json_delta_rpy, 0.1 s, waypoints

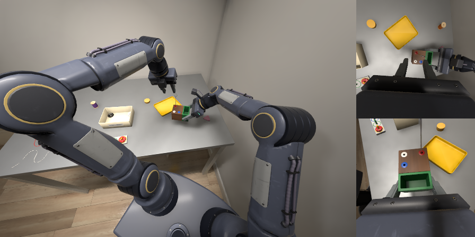R 469 212 92, -20 64 -74, 95 31 0, 70. L 438 297 256, 32 -5 -94, 32 -93 16, 40. Camera 39 36 629, 55 29 -78, 47 -89 0

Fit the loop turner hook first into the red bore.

{"right": {"position": {"x": 12.8, "y": 44.0, "z": -0.1}, "rotation": {"roll": 0.2, "pitch": -0.1, "yaw": -13.0}, "grip": 0.54}, "left": {"position": {"x": -4.3, "y": 80.2, "z": 3.9}, "rotation": {"roll": -0.8, "pitch": -0.1, "yaw": 0.0}}}
